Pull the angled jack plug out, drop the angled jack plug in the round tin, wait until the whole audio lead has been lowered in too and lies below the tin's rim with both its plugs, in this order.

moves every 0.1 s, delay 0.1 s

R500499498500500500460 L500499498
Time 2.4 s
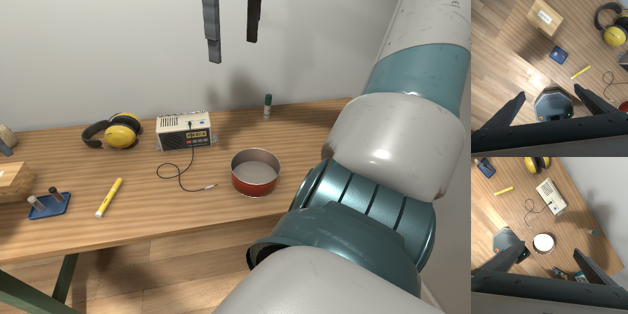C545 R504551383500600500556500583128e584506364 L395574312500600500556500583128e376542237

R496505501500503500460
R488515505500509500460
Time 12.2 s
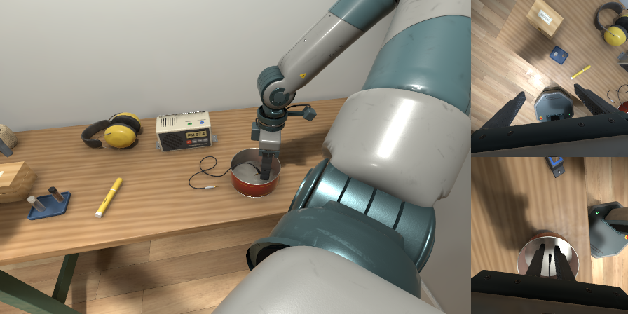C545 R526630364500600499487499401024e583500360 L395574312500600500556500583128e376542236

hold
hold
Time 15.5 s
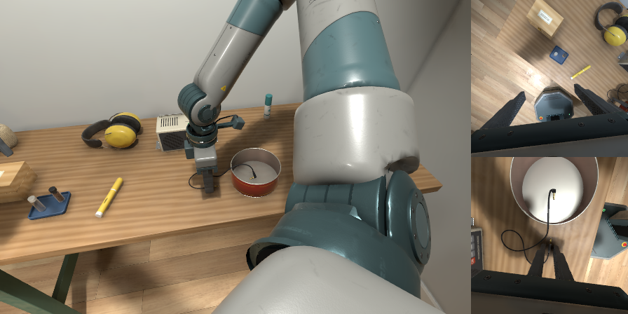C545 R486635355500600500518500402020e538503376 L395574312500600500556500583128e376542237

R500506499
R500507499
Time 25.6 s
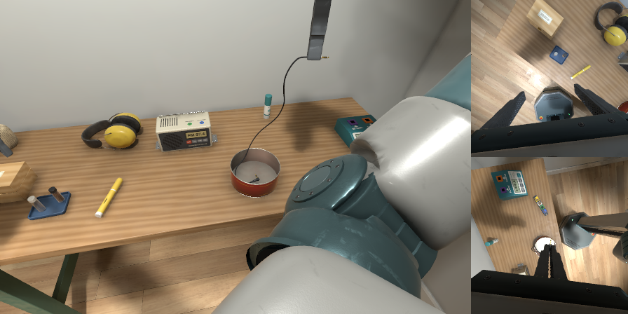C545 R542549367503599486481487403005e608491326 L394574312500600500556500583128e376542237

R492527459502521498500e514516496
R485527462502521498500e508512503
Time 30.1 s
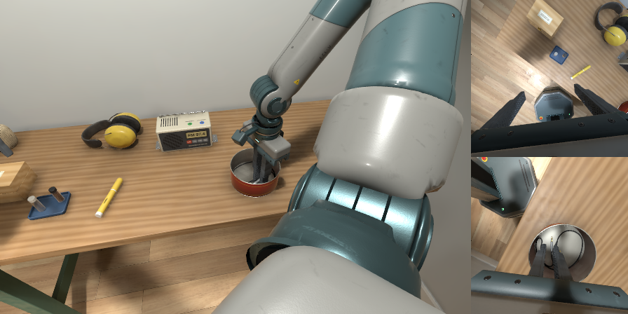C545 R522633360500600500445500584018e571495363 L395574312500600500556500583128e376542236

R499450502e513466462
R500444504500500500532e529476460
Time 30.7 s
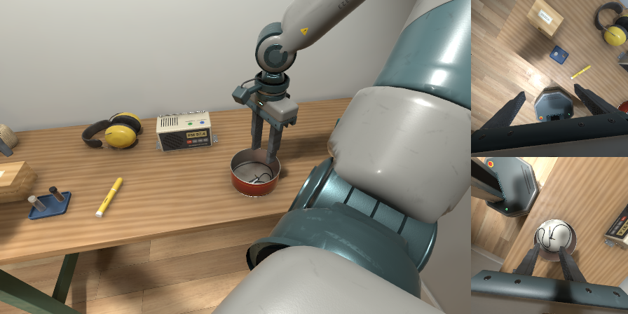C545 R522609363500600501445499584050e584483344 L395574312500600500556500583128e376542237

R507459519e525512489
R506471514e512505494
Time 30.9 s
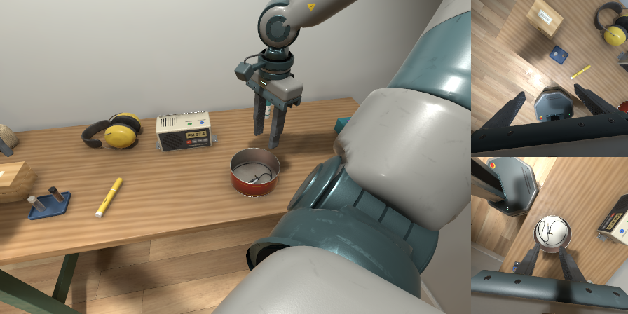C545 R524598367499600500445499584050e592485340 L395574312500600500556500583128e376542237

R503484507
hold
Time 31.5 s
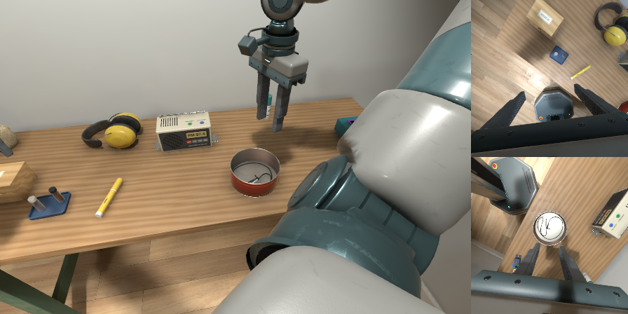C545 R525591371500600500445500584050e595486338 L394574312500600500556500583128e376542237

hold
hold
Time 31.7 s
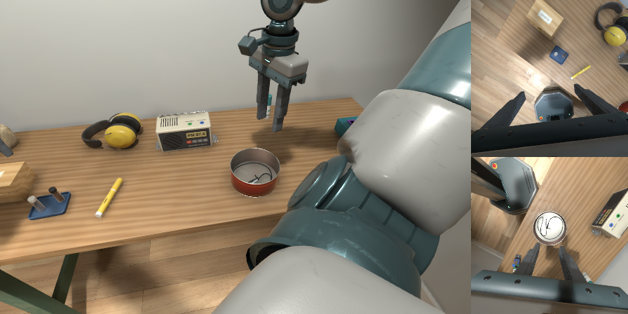C545 R525591371500600500445500584050e595486338 L394574312500600500556500583128e376542237

hold
hold
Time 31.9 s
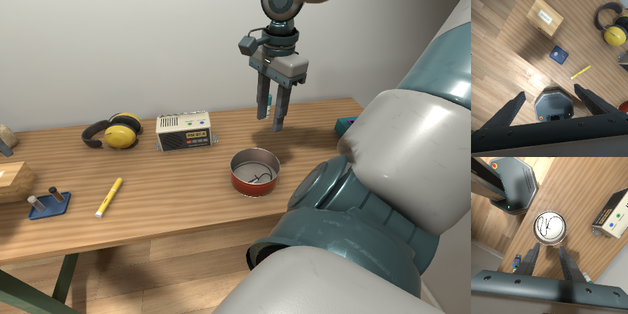C545 R525591371500600500445500584050e595486338 L394574312500600500556500583128e376542237

hold
hold
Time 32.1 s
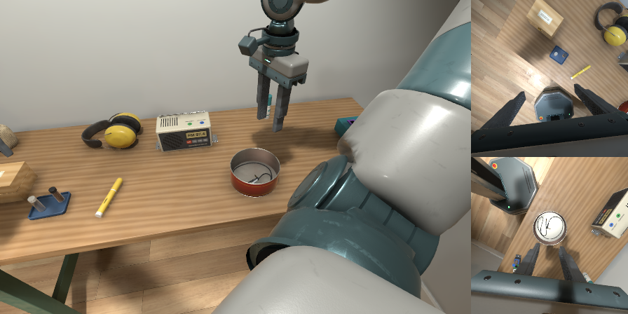C545 R525591371500600500445500584050e595486338 L394574312500600500556500583128e376542237

hold
hold
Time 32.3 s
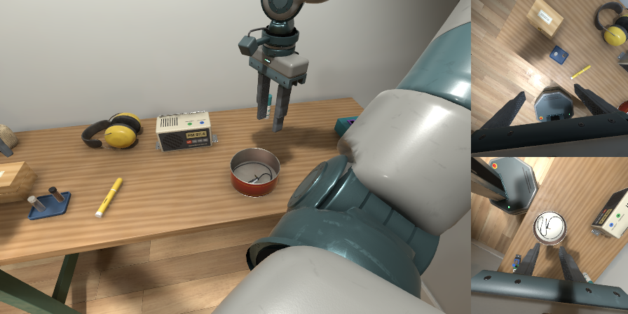C545 R525591371500600500445500584050e595486338 L394574312500600500556500583128e376542237

hold
hold
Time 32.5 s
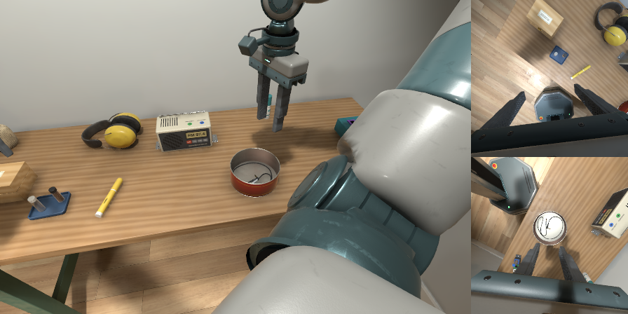C545 R525591371500600500445500584050e595486338 L394574312500600500556500583128e376542237

hold
hold
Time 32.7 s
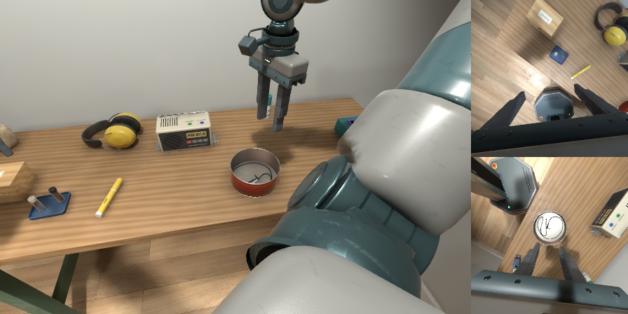C545 R525591371500600500445500584050e595486338 L394574312500600500556500583128e376542237

done
